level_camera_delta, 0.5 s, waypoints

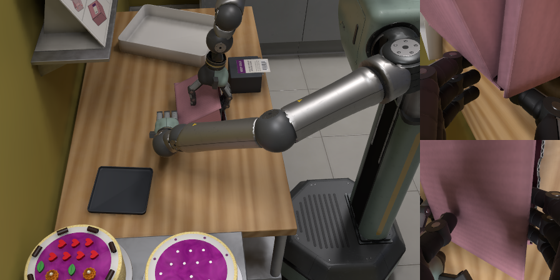R -22 1054 1164, -16 99 -1, 98 16 10, 74, tips 0 -46 145, 23 45 146, 0 46 147, -23 46 146. L -151 1123 1130, -6 53 84, 4 85 -53, 21, tips 0 20 145, 23 -19 147, 0 -18 146, -23 -18 147. Base. Camera 1992, -1 73 69, 100 2 0

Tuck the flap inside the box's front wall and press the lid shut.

R505510500498500512484t500504500i500498500m500497500r500499501 L500500500500500500501t500500500i500500499m500500500r500500500 B500500500
